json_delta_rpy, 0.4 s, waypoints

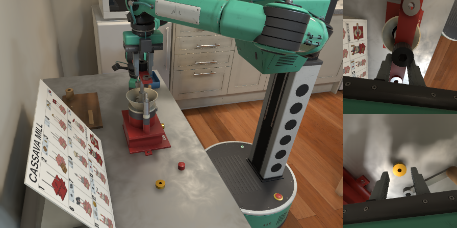R 619 15 39, 1 -1 -100, -35 -94 1, 43. L 631 225 277, 0 0 -100, -100 -3 0, 30. Camera 772 1031 655, -24 -80 -55, -97 26 5

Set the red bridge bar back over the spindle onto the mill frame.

{"right": {"position": {"x": 0.1, "y": 0.0, "z": 0.1}}, "left": {"position": {"x": 1.1, "y": -0.2, "z": -12.0}, "rotation": {"roll": -0.2, "pitch": 0.0, "yaw": 0.0}, "grip": 0.00}}
